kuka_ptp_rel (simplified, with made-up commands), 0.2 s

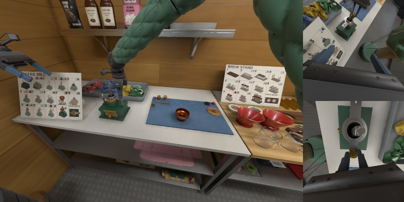R joints 137 -13 -127 92 -30 50 139, 618 329 156, 0 9 -100, 95 32 3, 24. L joints 91 105 -67 109 138 -92 -47, 471 635 311, 19 -67 -72, -89 -42 16, 110. Torso joints 481. Camera 144 29 488, 80 17 -58, 22 -98 1

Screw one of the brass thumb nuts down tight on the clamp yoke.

R: PTP_REL {A1 0.14, A2 -0.14, A3 -0.13, A4 0.11, A5 0.01, A6 -0.26, A7 0.34}
R: GRIP(38.5)
